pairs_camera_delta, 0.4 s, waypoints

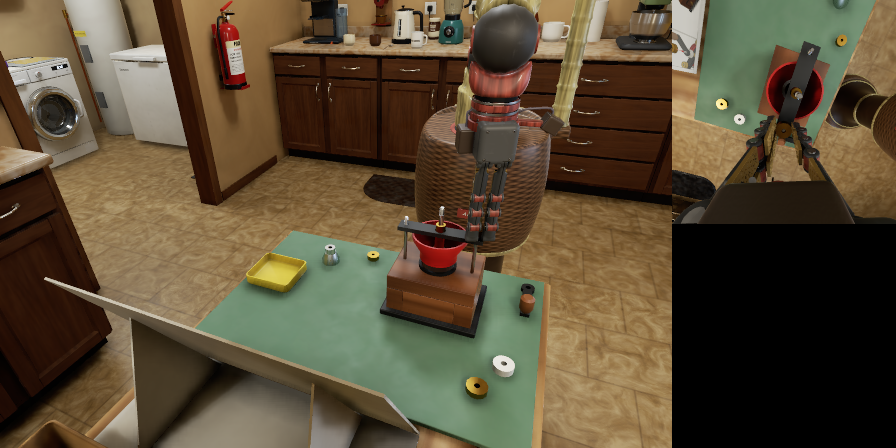R 231 -1 697, 5 86 52, 7 -52 85, 24. Camera 1399, -5 -86 -51

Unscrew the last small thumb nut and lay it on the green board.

position x=+0 y=+0 z=-1 rotation rx=-2.7 ry=-45.7 rz=-27.8 grip=-6
